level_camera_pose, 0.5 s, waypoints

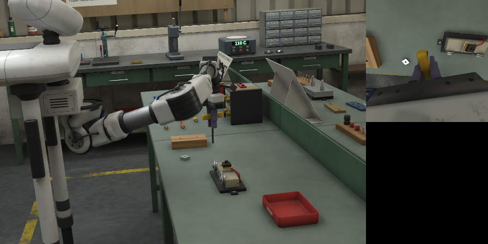R 82 509 1789, -1 100 -1, 43 0 -90, 15. Base. Camera 675, -1 27 96, 100 5 0
R521627697499600499543500410015 B500500500

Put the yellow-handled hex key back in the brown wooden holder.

R510632743500600500516500401000
